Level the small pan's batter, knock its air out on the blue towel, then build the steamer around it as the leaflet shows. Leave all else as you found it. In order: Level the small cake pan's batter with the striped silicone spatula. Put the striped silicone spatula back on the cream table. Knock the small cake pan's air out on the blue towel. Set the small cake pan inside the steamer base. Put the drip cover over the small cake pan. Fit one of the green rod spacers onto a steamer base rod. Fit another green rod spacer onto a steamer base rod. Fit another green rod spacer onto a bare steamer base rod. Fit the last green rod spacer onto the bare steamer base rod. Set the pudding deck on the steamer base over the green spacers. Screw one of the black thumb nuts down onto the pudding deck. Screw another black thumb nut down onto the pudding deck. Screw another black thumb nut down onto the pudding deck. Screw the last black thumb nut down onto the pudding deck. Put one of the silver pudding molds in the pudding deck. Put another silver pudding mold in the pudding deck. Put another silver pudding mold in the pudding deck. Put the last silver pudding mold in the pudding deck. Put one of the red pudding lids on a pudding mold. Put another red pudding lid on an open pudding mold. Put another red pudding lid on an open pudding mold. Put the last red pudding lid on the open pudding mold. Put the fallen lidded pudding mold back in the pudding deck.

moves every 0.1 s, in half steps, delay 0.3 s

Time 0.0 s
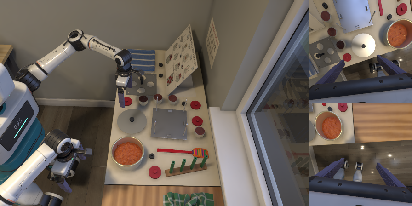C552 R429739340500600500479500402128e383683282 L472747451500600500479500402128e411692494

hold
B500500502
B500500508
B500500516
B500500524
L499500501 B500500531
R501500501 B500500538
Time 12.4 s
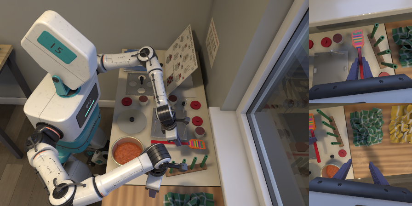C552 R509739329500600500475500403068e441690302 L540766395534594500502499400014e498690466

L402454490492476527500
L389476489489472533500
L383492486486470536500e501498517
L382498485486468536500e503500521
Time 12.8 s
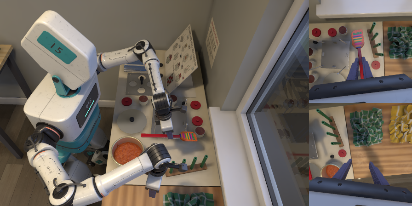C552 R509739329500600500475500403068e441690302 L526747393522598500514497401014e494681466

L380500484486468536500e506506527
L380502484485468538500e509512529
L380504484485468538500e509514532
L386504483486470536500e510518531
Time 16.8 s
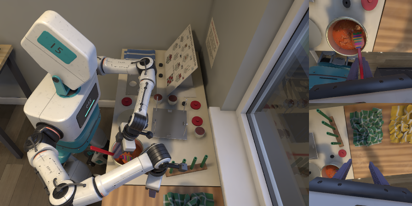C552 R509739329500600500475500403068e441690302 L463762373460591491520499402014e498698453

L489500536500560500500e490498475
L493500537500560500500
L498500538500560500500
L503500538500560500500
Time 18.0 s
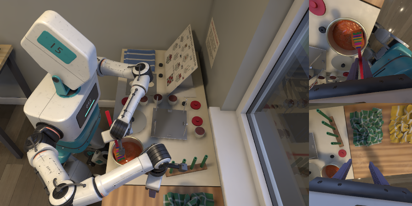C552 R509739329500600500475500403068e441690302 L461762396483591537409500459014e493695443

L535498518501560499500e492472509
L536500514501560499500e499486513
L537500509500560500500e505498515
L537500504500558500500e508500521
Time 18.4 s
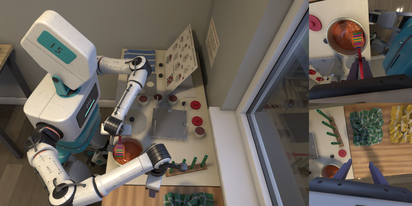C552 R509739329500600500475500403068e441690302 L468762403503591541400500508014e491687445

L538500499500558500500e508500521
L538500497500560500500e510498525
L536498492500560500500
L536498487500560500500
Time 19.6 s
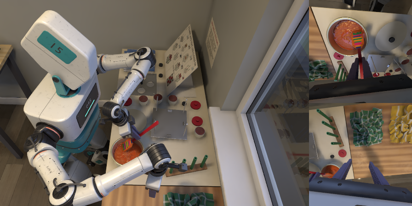C552 R509739329500600500475500403068e441690302 L491762398541591506486499599014e496687460

L509500463499558499500
L505500461500558500500
L501500460500560500500
L497498462500560500500
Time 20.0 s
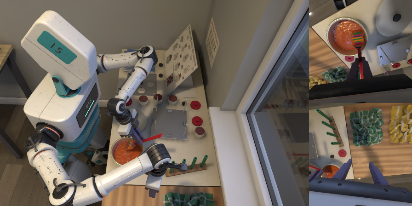C552 R509739329500600500475500403068e441690302 L494762391539591487531500595014e499691467

L492498464500560500500
L487500464500560500500
L485500465499560499500
L480500468500560500500
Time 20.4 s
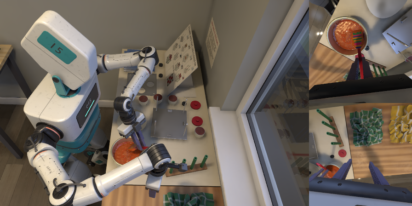C552 R509739329500600500475500403068e441690302 L495762383530591472569499572014e501696472

L477500471500558500500e504518498
L478500477500548500500e503512497
L484498485499534499500e501510496
L491500492499518499500e501508499
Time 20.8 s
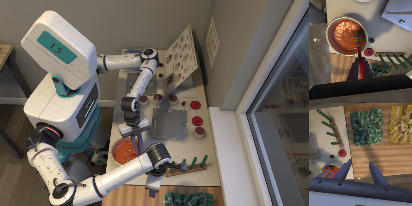C552 R509739329500600500475500403068e441690302 L492762375515591462594499535014e502701473

Le500500500
hold
hold
L494498489501500501500
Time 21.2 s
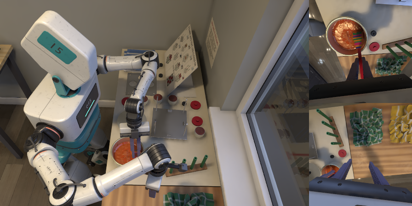C552 R509739329500600500475500403068e441690302 L488762372505591459600499510014e502703473

L486498477
L480498466500500500500
L475498464
L468494490
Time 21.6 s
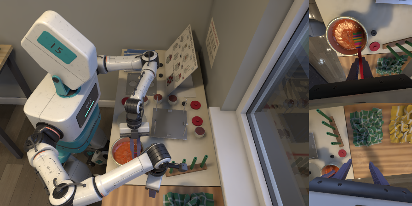C552 R509739329500600500475500403068e441690302 L487762371504591459600499509014e502703471

L463492520
L464496546
L467502554
L475506537
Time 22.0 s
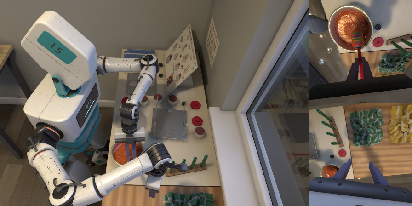C552 R509739329500600500475500403068e441690302 L482762365504591459600499509014e501702465

L479506511
L486504482501492501500
L494502462500484500500
L509500454500476500500e489482450
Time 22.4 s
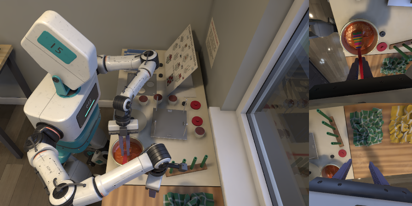C552 R509739329500600500475500403068e441690302 L476761374505591459600499509014e502701471

L526500459500468500500
L544500475500448500500
L558498493499430499500
L561498510499422499500
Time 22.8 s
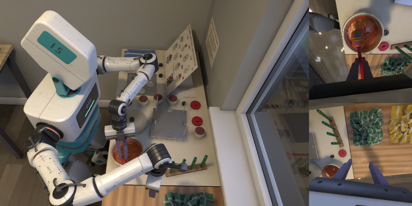C552 R509739329500600500475500403068e441690302 L474762368509591460598499520014e501699463

L558500522500422500500
L551500533500422500500
L547500540500420500500e486478479
L539500546501420499500
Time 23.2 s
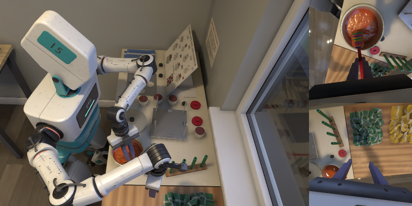C552 R509739329500600500475500403068e441690302 L485762366526591468578500562014e498695456

L532500551501422499500
L524500557500422500500
L516500560500420500500
L506500562500420500500e494492492
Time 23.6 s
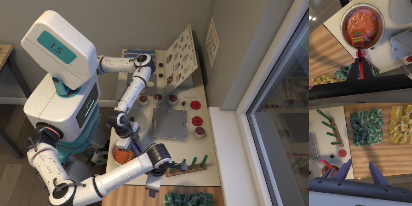C552 R509739329500600500475500403068e441690302 L496762374539591488530500596014e496691452

L499500561500422500500e494492495
L488498559500422500500e497494497
L480500558501422501500e490478496
L470500554501422501500e490476499
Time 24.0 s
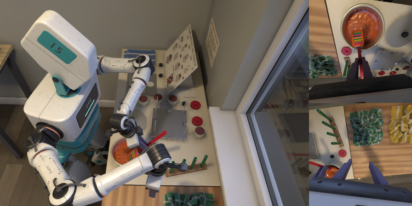C552 R509739329500600500475500403068e441690302 L499762387539591512471500596014e494690450

L463500550500420500500e496490504
L457500545500420500500e502498507
L451500537500420500500e505500512
L446498527500422500500e505498512
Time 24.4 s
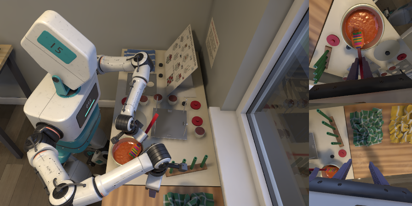C552 R509739329500600500475500403068e441690302 L495762399526591532423500563014e493687450

L443500521501422501500e505500515
L441500512501420501500e504496517
L438500503500420500500e503494521
L439498493500422500500e504494522
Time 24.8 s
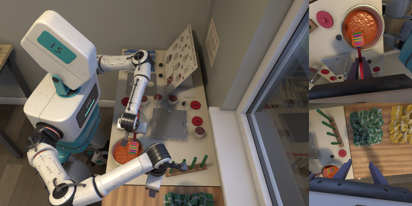C552 R509739329500600500475500403068e441690302 L484762408504591541400500509014e494686453

L441500485499422501500e508504524
L445500475499420501500
L447500469500420500500
L453498460500422500500
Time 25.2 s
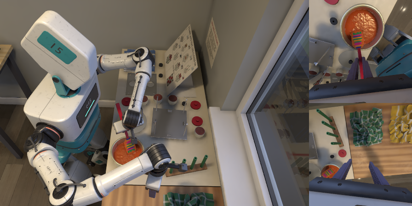C552 R509739329500600500475500403068e441690302 L471762408481591536412500452014e494685457

L459498455499422501500e495482517
L469498451499426501500e492478515
L478498450500434500500e490478508
L486494450500442500500e489480501
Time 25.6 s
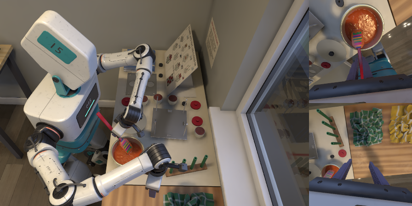C552 R509739329500600500475500403068e441690302 L460762402464591518455500411014e495684462

L493490451499452501500e493490499
L498476460499466501500e496494499
L501460469500478500500e497496500
L502444480500488500500e499496501
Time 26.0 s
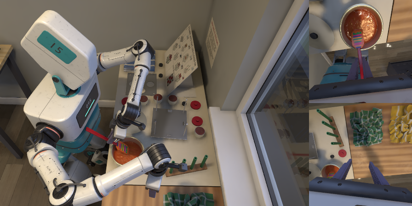C552 R509739329500600500475500403068e441690302 L455762391459591499504500400014e493679463

L502438489e497492503
L503458494
L501486499
hold
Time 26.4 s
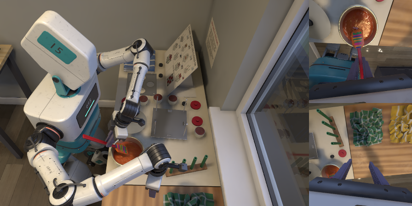C552 R509739329500600500475500403068e441690302 L455753384460591491522500403014e492678463

hold
hold
hold
L514474502501502496500
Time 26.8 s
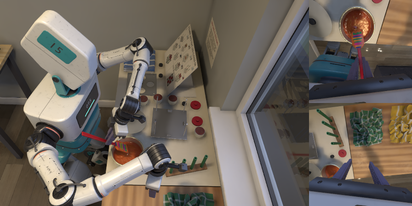C552 R509739329500600500475500403068e441690302 L455748383460591490523500403014e492677463

L534452504501504490500
L568458508502506480500
L601478513503508473500e486480504
L618490515504510469500e487482502
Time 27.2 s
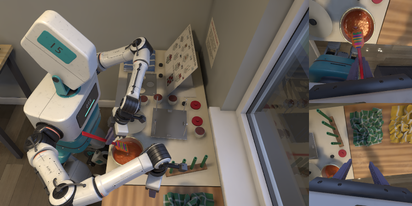C552 R509739329500600500475500403068e441690302 L456746383461592491522500402014e491676464

L623498516504510466500e492488500
L623502516505510464500e494492500
L621502515504510466500e496494499
L622502513504512466500e497496500
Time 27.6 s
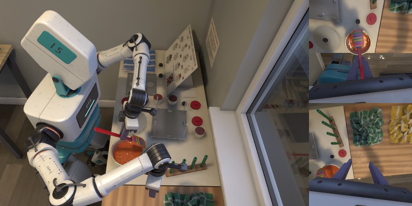C552 R509739329500600500475500403068e441690302 L472740385474596494517498402014e489672465

L622502513502512464500e499498501
L620510514502510464500e501504501
L617524514503508467500e507510501
L603550512503508473500e514520499
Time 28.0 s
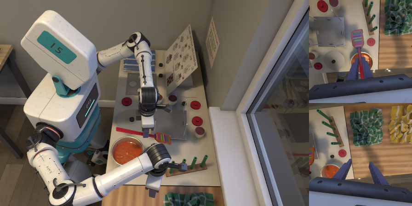C552 R509739329500600500475500403068e441690302 L499740389498600498509498400014e488671465

L587572508502508477500e518528500
L567590506499506483500e523536499
L553600504498504487500e524542497
L547604505499504489500e524546494
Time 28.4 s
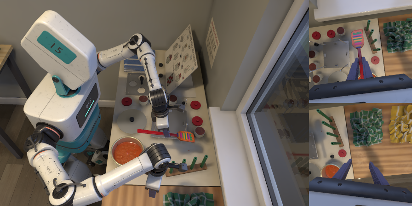C552 R509739329500600500475500403068e441690302 L524743392522598500501499400014e490674465

L547604505499504489500e522548490
L545602503498502490500e521550486
L543598503498502490500e516548485
L534578504500502492500e514544488
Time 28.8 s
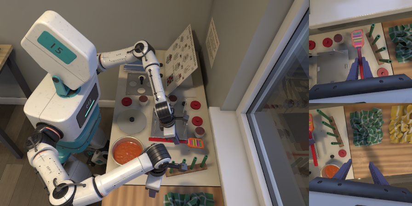C552 R509739329500600500475500403068e441690302 L538763394533594499497500400014e495683464

L524556503500502494500e513542498
L513540501e513542504
L506532500499500499526
L503518500
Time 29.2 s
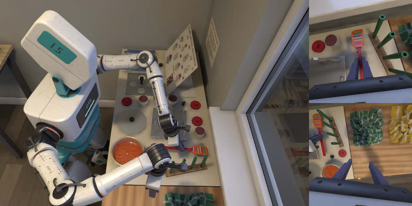C552 R509739329500600500475500403068e441690302 L548785395540592498495500400014e499693461

hold
hold
hold
hold
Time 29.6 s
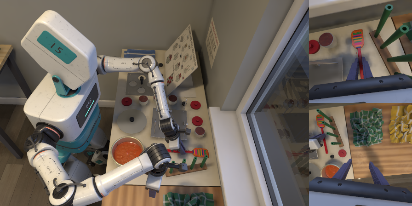C552 R509739329500600500475500403068e441690302 L551793395542591497495500400017e500700461

hold
hold
L496474502500502500500
L485448502500502503504
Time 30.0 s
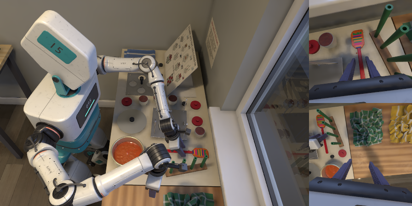C552 R509739329500600500475500403068e441690302 L551793395542591497495500400040e500700461

L445446507496506510500
L404460511494510519500e493456550
L382466515493512523500
L373468515494514524500
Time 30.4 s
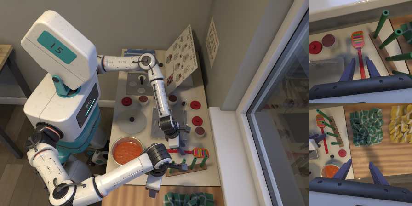C552 R509739329500600500475500403068e441690302 L549788395541591497494499400040e500696463

L372470517493514526500e492478554
L373470515493512526500e490480550
L373468515494514527500e491486546
L375468517494514527500e492492541
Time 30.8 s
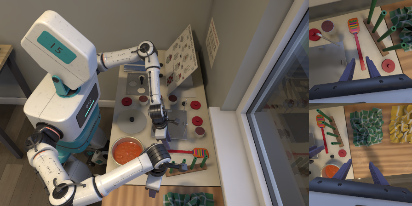C552 R509739329500600500475500403068e441690302 L526779398527596489485493401044e498689475

L378470516493512526500e492494539
L389476516494512522500
L424498510497508516500
L458520505498504511500
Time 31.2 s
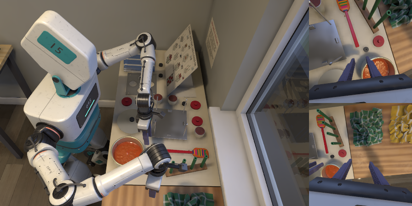C552 R509739329500600500475500403068e441690302 L499773401508598482478484404044e496685485

L482520502
L494508500
hold
hold
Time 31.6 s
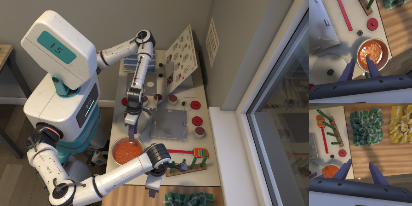C552 R509739329500600500475500403068e441690302 L482772403495597478474478406044e496686490

L500518500
L500536500
L500544500
L500544500
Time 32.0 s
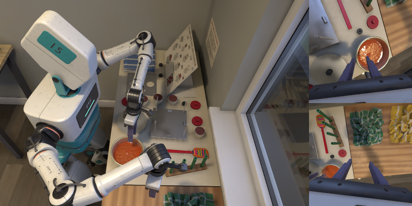C552 R509739329500600500475500403068e441690302 L481773403494597478474477406044e496686490

L500540500
L500534500e505510488
L500520500
hold
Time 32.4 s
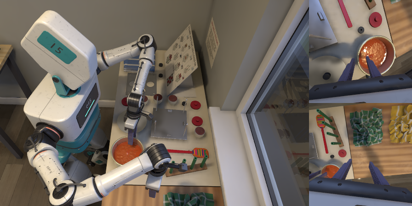C552 R509739329500600500475500403068e441690302 L481780403494597478474477406044e498691488

L500500500
L500500500500500500460
L500500500500500500460
L500500500500500500460
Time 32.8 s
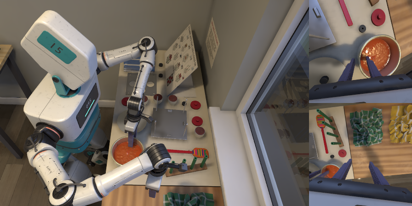C552 R509739329500600500475500403068e441690302 L481786403494597478474477406044e499692486

hold
L500500500500500500475
hold
hold
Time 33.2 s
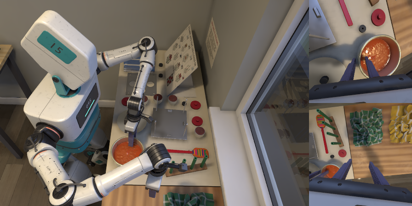C552 R509739329500600500475500403068e441690302 L481786403494597478474477406025e499692486

hold
L500470500
L502440507500502500500
L506422529497506500500
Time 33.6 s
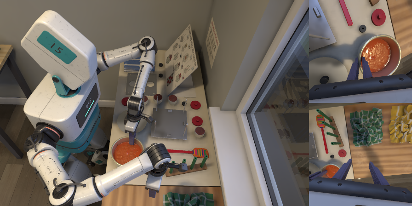C552 R509739329500600500475500403068e441690302 L481786404494597478474478406012e499692486

L508424563497508500500
L510448590497510500500e463498612
L513476606497512500500e455518621
L513492611497514500500e447532625
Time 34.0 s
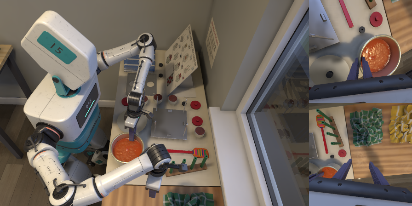C552 R509739329500600500475500403068e441690302 L482776407494598480472479406013e497688491

L513494611497514500500e438540619
L513492611497512500500e428546610
L513494611499512501500e420552603
L513494611499514501500e417556589
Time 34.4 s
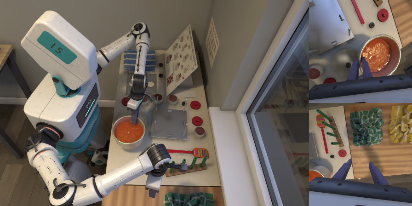C552 R509739329500600500475500403068e441690302 L484770425492598481465479409013e487691516

L512492613497514500500e409562580
L512492613497514500500e410564567
L512494613499512501500
L513494611499512501500
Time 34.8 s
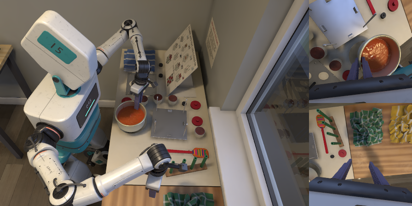C552 R509739329500600500475500403068e441690302 L487769452490598482454479414013e471701537

L513492611499514501500
L512492613499514501500e434548519
L512494613499512501500e445546513
L512494613499512501500e455538508
